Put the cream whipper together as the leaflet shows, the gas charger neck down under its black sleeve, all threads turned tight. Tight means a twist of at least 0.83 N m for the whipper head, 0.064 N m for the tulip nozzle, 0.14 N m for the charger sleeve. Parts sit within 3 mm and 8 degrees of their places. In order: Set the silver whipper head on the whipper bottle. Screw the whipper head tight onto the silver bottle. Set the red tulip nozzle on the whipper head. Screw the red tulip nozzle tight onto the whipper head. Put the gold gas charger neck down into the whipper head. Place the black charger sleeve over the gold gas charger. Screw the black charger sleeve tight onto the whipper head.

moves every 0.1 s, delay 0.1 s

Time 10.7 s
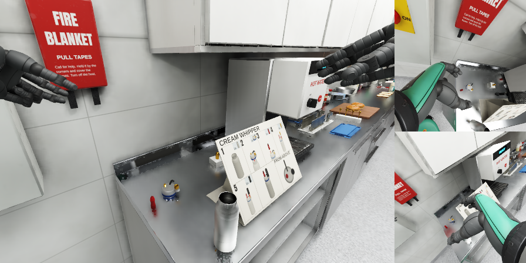C523 R553510324418550526530499595096t515490624i521603625m504605625r488605622l472603603e623546238 L432522351570559540565470430075t515498625i524408626m506408625r490460566l478461560e378525246

R494542508502501506500 L511553525505522503500t499500500i500500499m501500500r500499500l501500500
R492542509502501506500 L511553528503518503500t500503500i500499500
R492543509502501506500 L513553529501513503500m500497500r500500501l500500501
R493543509502501506500 L515552529500509503500
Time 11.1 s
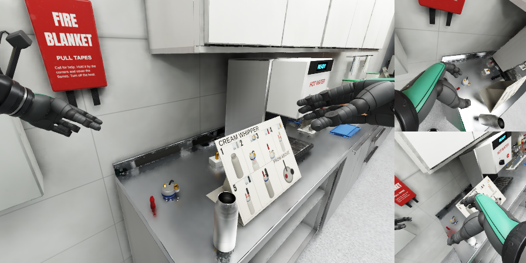C523 R550526327414543529531499595096t515490623i521602625m504605625r488605622l472603603e624553232 L438543361576561522544476413072t515496625i524409625m507409625r490459566l479461559e377529251

R494543508502501507500 L517550529498504504500
R494542508502502507500 L519549530497500504500
R493543508502502506500 L520549531497498504500
R492543508502501506500 L519549531497497504500
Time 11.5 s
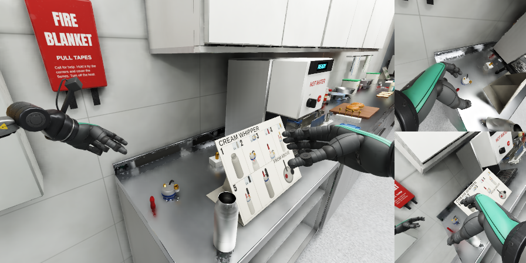C523 R547545331411533532533499594096t515490623i521602625m504605625r488605622l472603603e624561226 L447565373574565515539476411074t515498625i524408626m506408625r490460566l479461559e379537266

R492543509502501506500 L518549532496497503500
R493542509502502506500 L519549532496496503500
R493542509502502507500 L519549531497496504500e525528533
R493543508502501507500 L519548531497497506500e529525532
